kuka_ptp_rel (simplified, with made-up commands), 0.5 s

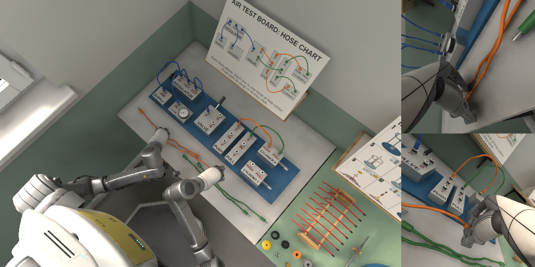R joints 10 13 -58 113 -33 -100 66, 473 -82 805, 14 -18 -97, 95 -26 18, 0, tips 19 46 122, 18 69 123, 7 48 68, -11 47 60. L joints -3 17 -36 107 -34 -84 34, 464 271 726, -5 50 -86, -99 -10 0, 12, tips 16 -31 122, 18 -71 123, 7 -47 80, -11 -44 71. Torso joints 756. Base. Camera 329 -218 2036, 20 24 -95, 61 -79 -7

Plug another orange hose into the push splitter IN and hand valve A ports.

R: PTP_REL {A1 0.05, A2 -0.03, A3 0.04, A4 -0.05, A5 0.05, A6 -0.01, A7 -0.03}
L: PTP_REL {A1 0.06, A2 -0.02, A3 0.01, A4 -0.44, A5 0.02, A6 0.31, A7 0.20}
L: GRIP(5.7)
L: SET_thumb({thumb_x 1.1, thumb_y -4.3, thumb_z -0.1})
L: SET_index({index_x 0.9, index_y 3.9, index_z 0.9})
